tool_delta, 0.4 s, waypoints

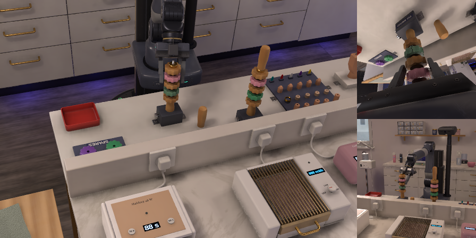R 43 959 1233, 4 77 -64, 100 1 8, 59. Camera 1138, 5 68 73, 100 -7 0

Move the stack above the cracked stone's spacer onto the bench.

R499500500500500500482
